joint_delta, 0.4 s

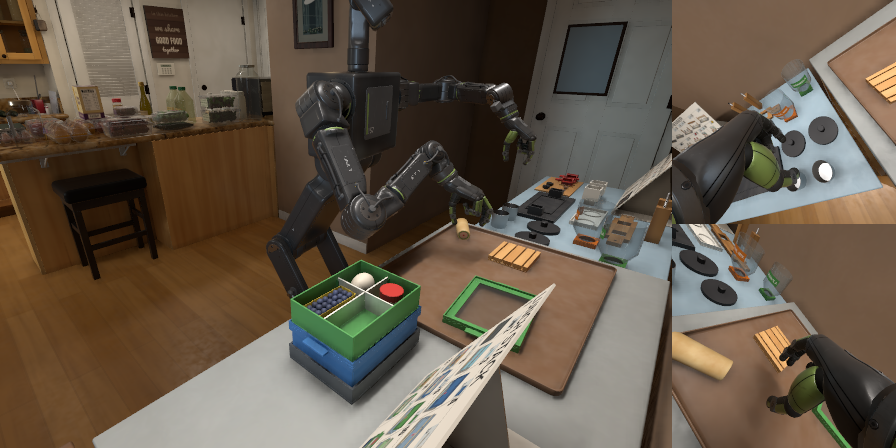R joints 38 20 -67 123 7 -93 56, 403 6 100, 12 1 -99, 95 29 12, 58, tips 15 10 125, 23 83 126, 6 83 125, -10 40 66, -22 39 59. L joints 92 81 -91 118 69 -64 42, 449 353 216, -6 -1 -100, -100 1 6, 29, tips 15 -16 124, 15 -77 125, 6 -44 74, -10 -40 66, -22 -39 60. Torso joints 455. Base. Camera 632 -1009 512, -51 76 -40, 83 56 0

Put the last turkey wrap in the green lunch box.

R484399431433429513527501t500500500i500500500m500500500r500500500l500500500 L500499500500500499501501t500501500i500500500m500500500l500500500 B500500500
